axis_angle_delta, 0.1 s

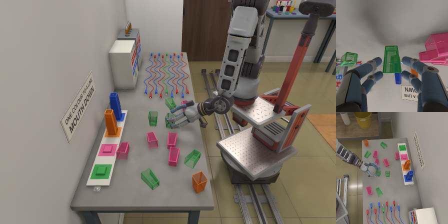R 751 16 57, 52 -65 -56, 78 63 0, 43, tips 19 -30 147, 18 30 147, -18 30 147, -18 -30 147. Base. Camera 1152 667 680, -39 -69 -61, -87 50 0

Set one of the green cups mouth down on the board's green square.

position: 0.4 -0.4 -1.3; rotation: 0.73 -0.21 0.65 0.1; gripper: 3.5; thumb: 0.0 0.5 0.0; index: 0.0 -0.5 0.0; middle: 0.0 -0.5 0.0; ring: 0.0 0.5 0.0
base: 0.0 0.0 0.0
